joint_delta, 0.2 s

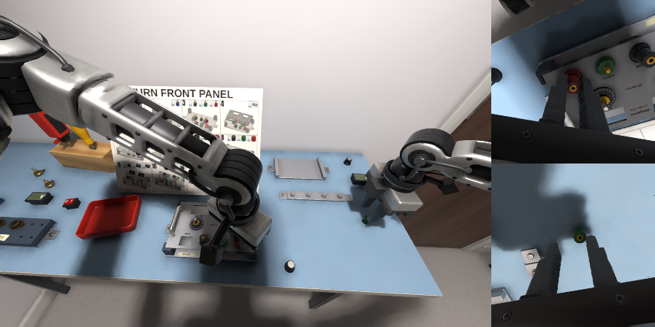R joints 67 72 -83 116 -103 79 -44, 369 -317 43, 1 0 -100, -100 3 -1, 30. L joints 101 12 -116 121 -92 65 -112, 287 13 65, 0 1 -100, 62 78 0, 15. Torso joints 445. Base. Head 0 46. Camera 121 0 470, 70 0 -72, 0 -100 0

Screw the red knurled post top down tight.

L500500500501498500330492 B500500500
